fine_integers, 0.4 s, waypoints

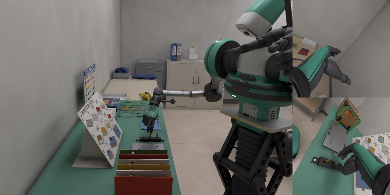R 271 -453 71, 14 -5 -99, 64 76 6, 27, tips 15 26 124, 23 68 125, 6 68 125, -10 40 66, -21 39 60. L 506 375 585, 93 -21 -29, -25 -97 -8, 96, tips 15 12 123, 21 -106 124, 4 -106 125, -13 -107 122, -28 -104 102. Base. Camera 912 710 623, -45 -85 -26, -89 46 2
27072,-45255,7133,10313,28073,108,2706,1495,2574,12428,2346,6806,12542,635,6753,12496,-1007,4028,6578,-2149,3894,5982,50623,37547,58543,24276,-3832,18235,9600,1503,1196,12309,2112,-10564,12424,397,-10617,12530,-1256,-10692,12154,-2815,-10436,10223,0,0,0

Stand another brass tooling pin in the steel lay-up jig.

26910,-45773,6787,10317,28087,72,2667,1507,2654,12428,2344,6703,12543,635,6701,12496,-1012,4019,6580,-2059,3854,5981,50668,37562,58523,24280,-3829,18233,9600,1501,1195,12310,2112,-10562,12425,397,-10616,12531,-1257,-10692,12153,-2816,-10435,10223,7,9,1
